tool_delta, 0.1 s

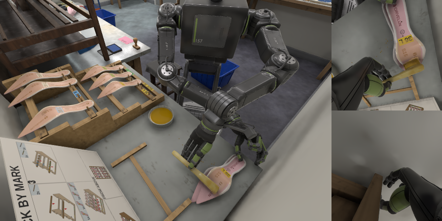R 299 569 264, -25 21 -95, 96 -7 -27, 40, tips 14 19 124, 23 74 126, 6 75 125, -10 40 66, -22 39 60. L 79 517 220, -55 47 -69, -18 -88 -45, 3, tips 14 -41 122, 22 -57 126, 4 -62 125, -14 -62 123, -28 -65 110. Base. Camera 1387, -1 75 67, 100 1 0

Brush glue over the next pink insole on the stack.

R505498501500501501501t511500500m500500500r500500500l500500500 L474491495500500501497t505482492i498514495m500501500r501506498l500500500 B500500500
